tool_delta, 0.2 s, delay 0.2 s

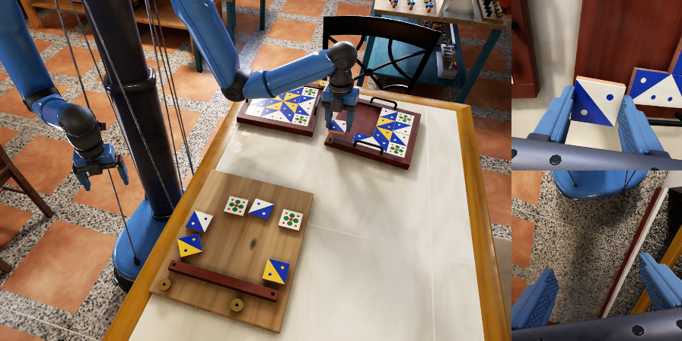R -418 771 649, 0 100 0, 98 0 21, 94. L 256 707 826, 13 99 -4, 90 -14 -42, 51. Base. Camera 1793, 0 74 67, 100 -1 0

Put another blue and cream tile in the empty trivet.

R500500500 L595533508512499499494 B500500500
